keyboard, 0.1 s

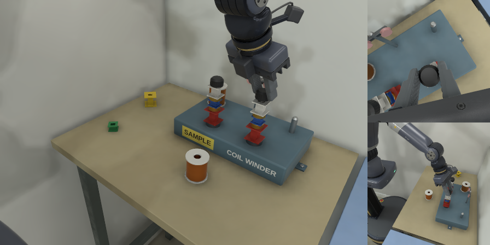R 175 266 540, 37 89 27, 59 0 -81, 29. Camera 451, 1 54 84, 100 -2 0

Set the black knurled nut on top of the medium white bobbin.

> e4 x5
